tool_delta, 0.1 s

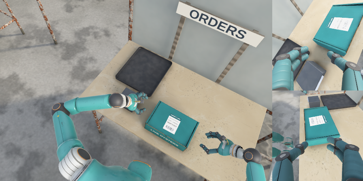R 431 1044 303, -55 68 48, 64 -2 77, 50, tips 0 -35 146, 12 33 147, -12 33 146. L 102 1038 515, 65 70 29, -4 42 -91, 50, tips 0 35 145, 12 -33 147, -12 -33 147. Base. Camera 2031, 5 86 50, 100 -5 0

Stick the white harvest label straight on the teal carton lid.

R493502486500501505501t500499500i500500500m500501500 L499500501499500500501t500500500i500500500m500500500
